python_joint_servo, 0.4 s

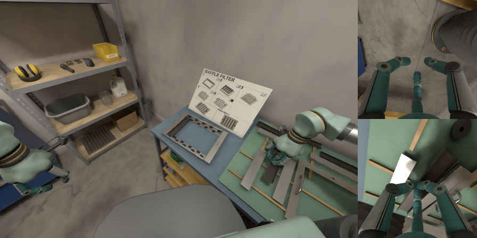R joints 90 96 -102 117 -119 95 -43, 295 -492 917, -3 8 -100, -81 -58 -2, 0, tips 0 -7 145, 3 4 145, -6 4 145. L joints 113 78 -109 133 -119 108 -80, 331 360 1005, 1 0 -100, -17 -99 0, 34, tips 0 25 147, 22 -12 146, -21 -12 147. Torso joints 389. Base. Camera 105 -16 1429, 72 -13 -68, -18 -98 0
right.servo_j([1.576, 1.668, -1.779, 2.043, -2.084, 1.658, -0.753])
right.gripper.move(0.000)
right.move_thumb(0.000, -0.007, 0.145)
right.move_index(0.003, 0.004, 0.145)
right.move_middle(-0.006, 0.004, 0.145)
left.servo_j([1.966, 1.362, -1.906, 2.317, -2.084, 1.882, -1.404])
left.gripper.move(0.034)
left.move_thumb(0.000, 0.025, 0.147)
left.move_index(0.022, -0.012, 0.146)
left.move_middle(-0.021, -0.012, 0.147)
torso.move(0.389)
base.move(0.000, 0.000, 0.000)

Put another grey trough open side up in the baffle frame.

right.servo_j([1.592, 1.469, -1.700, 2.064, -2.094, 1.748, -0.588])
right.gripper.move(0.039)
right.move_thumb(0.000, 0.021, 0.124)
right.move_index(-0.028, -0.016, 0.112)
right.move_middle(0.026, -0.015, 0.112)
left.servo_j([1.956, 1.361, -1.910, 2.316, -2.088, 1.870, -1.399])
left.move_index(0.022, -0.012, 0.147)
left.move_middle(-0.021, -0.013, 0.147)
torso.move(0.392)
